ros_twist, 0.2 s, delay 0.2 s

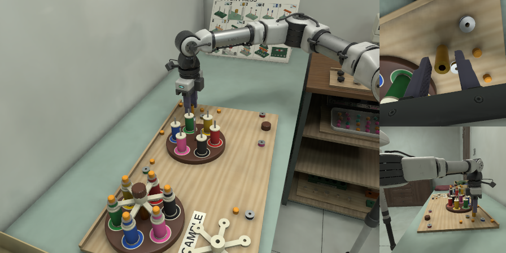R 798 4 58, 0 0 -100, 0 -100 0, 35. Base. Camera 406 742 576, 39 -71 -58, -89 -45 -5

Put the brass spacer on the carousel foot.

twist: {linear: {x: 0.000, y: -0.001, z: -0.002}, angular: {x: 0.00, y: 0.00, z: 0.00}}
gripper: {position: 0.000}
cmd_vel: {linear: {x: 0.000, y: 0.000}, angular: {z: 0.00}}
